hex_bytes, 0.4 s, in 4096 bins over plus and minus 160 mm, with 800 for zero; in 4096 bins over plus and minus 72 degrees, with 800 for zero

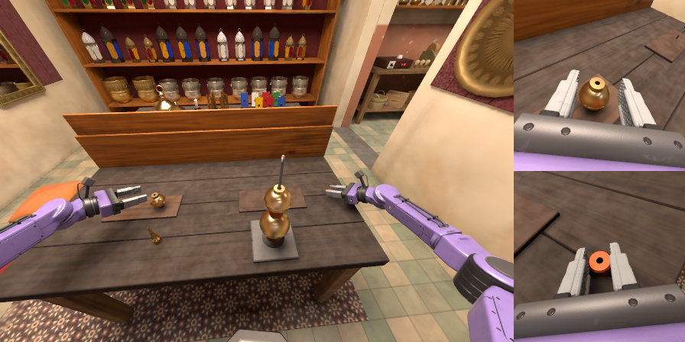R 348 600 543, -62 50 60, 69 0 72, 30. L -449 501 436, 65 34 68, 72 0 -69, 53. Base. Head 4 41. Camera 622, 0 66 75, 100 0 0

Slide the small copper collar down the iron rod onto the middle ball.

98E7C272180C7FD7F7FFF8008008008008008006F3800800800800800
